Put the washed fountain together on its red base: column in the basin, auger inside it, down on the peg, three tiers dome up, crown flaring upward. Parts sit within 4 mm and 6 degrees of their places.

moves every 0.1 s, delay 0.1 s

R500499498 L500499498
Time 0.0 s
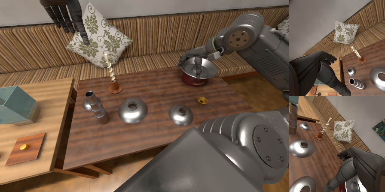C550 R546576347500600500442500582081t513490603i518589604m503590605r489590602l476588586e613565287 L458534332500600500557500418081t513510603i518411604m503410605r489410602l476412586e437489244

hold
Ri501500500r500491501l500498501
Rm501500500r500464495l502480506
Ri502500500m502500500r502447473l505455497
Rr502457456l506449473
Rl503469461
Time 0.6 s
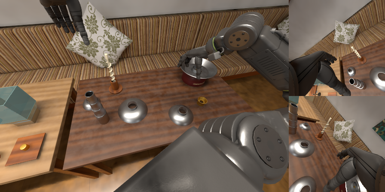C550 R546576347500600500442500582081t513490603i519589604m504590605r489552596l478565591e613565287 L458534332500600500557500418081t513510603i518411604m503410605r489410602l476412586e437489244

Rl502490471
Rl500500486
Ri500499500r500501496
R499505498500500501500t500505501i500492501m500495500
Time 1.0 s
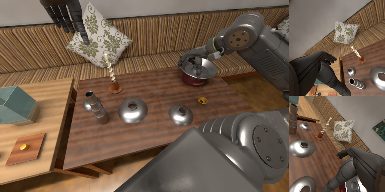C550 R546576347500600500442500582081t513489603i520589604m505590605r491533559l482532553e613565287 L458534332500600500557500418081t513510603i518411604m503410605r489410602l476412586e437489244

R498514498499500502500
R496529496497500504500t500505501i500494501m500495500e500518489
R494544495496499506500t500505500i500498500m500495500r500500499e498529485
R491556494495499508500t500503501m500499500e495538482
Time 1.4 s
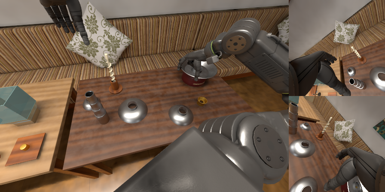C550 R546580347498600499443500582076t513494604i520581605m505585605r491534556l482532550e613567285 L458534332500600500557500418081t513510603i518411604m503410605r489410602l476412586e437489244

R489562493494499509500t500515501i500493500m500494500r500500498l501501499e493538481
R486564492493499510500t500501500i501500500m500498500r501500500l501500500e491539481
R484565491492499510500t500511501i500495501m500493500r500500499l500500499e490536482
R480564490492499511500t500494499i500504500m500501500r500500501l500500501e486539484
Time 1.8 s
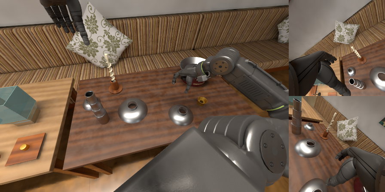C550 R542601345488599491442500581061t513504606i520577606m505580605r492534555l482533550e611579279 L458534332500600500557500418081t513510603i518411604m503410605r489410602l476412586e437489244

R476563489491499512500l500501500e486534487
R469557488490499514500l501500500
R460548486489499515500m500501500
R451533486488499516500
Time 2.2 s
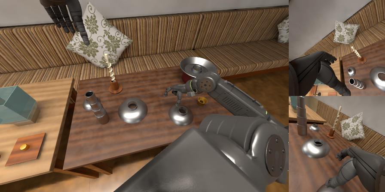C550 R534622341475595481441500580068t513499605i520580606m505580605r492534556l482533550e607591275 L458534332500600500557500418081t513510603i518411604m503410605r489410602l476412586e437489244

R442516487488499517500e487514525
R438500490488499516500
R436489494488499515500
R436482499489499515500
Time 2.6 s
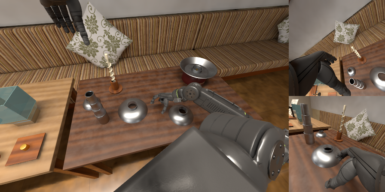C550 R515630337458585468439500579069t513498605i520580606m505580605r492534556l483533550e602597281 L458534332500600500557500418081t513510603i518411604m503410605r489410602l476412586e437489244

R436479502489499514500
R436479506489499514500
R435481509489499513500
R434483511490499513500
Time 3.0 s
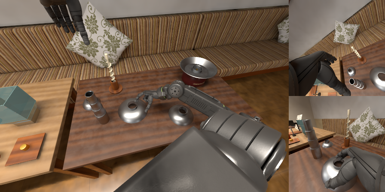C550 R491623338445570456438500578069t513498605i520580606m505580605r492534556l483533550e589605298 L458534332500600500557500418081t513510603i518411604m503410605r489410602l476412586e437489244

R433486511490499513500
R433490510491499513500
R433494507491500512500
R440498502493500509500
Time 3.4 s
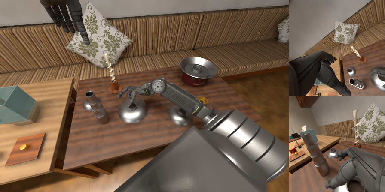C550 R471619341437558448437500577069t513498605i520580606m505580605r492534556l483533550e574612305 L458534331500600500557500418081t513510603i518411604m503410605r489410602l476412586e437489244

R450503497494500507500
R464505494
R478505493
R488503494
